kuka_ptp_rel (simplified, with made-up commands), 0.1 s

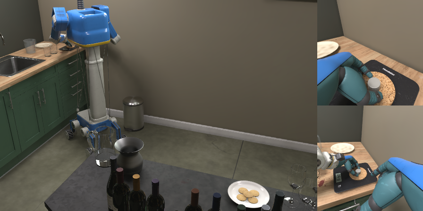R joints -1 31 -1 129 37 -74 47, 492 -204 188, 11 52 -85, 98 -21 0, 70, tips 15 -12 123, 15 101 125, 6 44 74. L joints 44 3 -41 52 24 -31 64, 679 -134 50, 5 -64 -77, -100 -8 0, 24, tips 15 -20 124, 15 -74 125, 6 -44 73. Torso joints 795. Base. Camera -2941 1530 1127, 69 -58 -44, -64 -77 0

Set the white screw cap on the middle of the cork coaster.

R: GRIP(70.3)
L: GRIP(27.3)
